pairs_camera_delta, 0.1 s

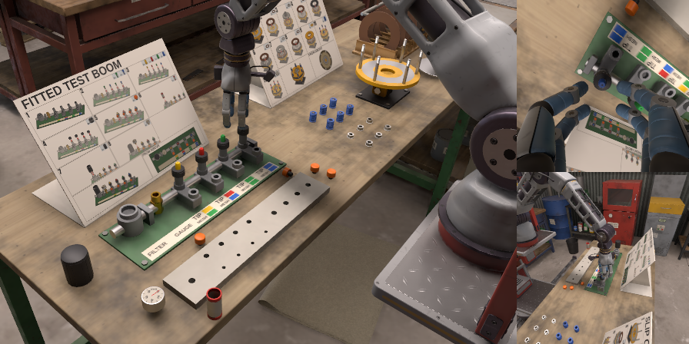R -55 -136 1247, -4 80 60, -8 60 -80, 37, tips 19 -27 147, 18 27 147, -18 26 146, -18 -26 147. Base. Camera 1576, 3 -79 -61

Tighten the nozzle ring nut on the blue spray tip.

position x=+0 y=+3 z=+2 rotation rx=+0.0 ry=-0.1 rz=+0.0 index index_x=+0 index_y=+0 index_z=+0 middle middle_x=+0 middle_y=+0 middle_z=+0 ring ring_x=+0 ring_y=+0 ring_z=+0 | base forward=+0 left=+0 turn_left=+0.0
